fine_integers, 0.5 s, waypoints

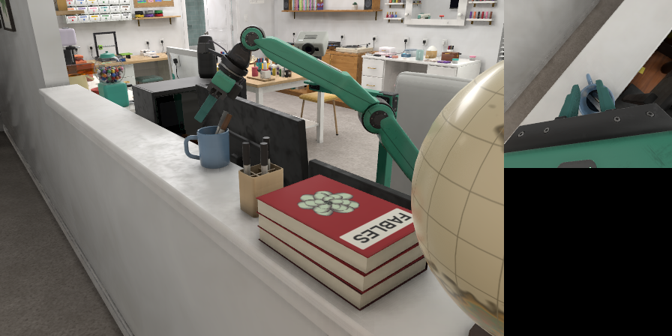R 477 -396 134, 46 -38 -80, -64 -77 0, 30. Camera 950 501 389, -53 -77 -37, -82 58 -4
47686,-39560,13397,26274,-9466,8747,3015

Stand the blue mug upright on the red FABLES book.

50843,-42088,7760,26666,-9140,8120,3015
